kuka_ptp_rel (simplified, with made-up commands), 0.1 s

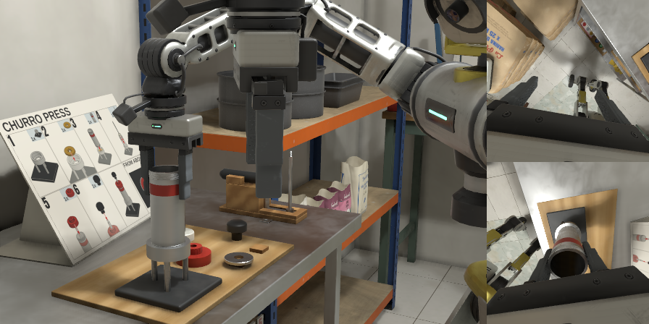R joints 125 19 -132 82 -51 71 162, 504 -127 985, 0 1 -100, 88 -47 -1, 55. L joints -18 129 34 97 128 -95 26, 390 334 1134, 0 0 -100, 0 -100 0, 110. Torso joints 371. Base. Camera 440 917 1275, -6 -97 -23, -100 6 0

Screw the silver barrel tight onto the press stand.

R: PTP_REL {A1 0.11, A2 0.10, A3 0.01, A4 0.01, A5 -0.01, A6 0.16, A7 0.09}
R: GRIP(69.6)
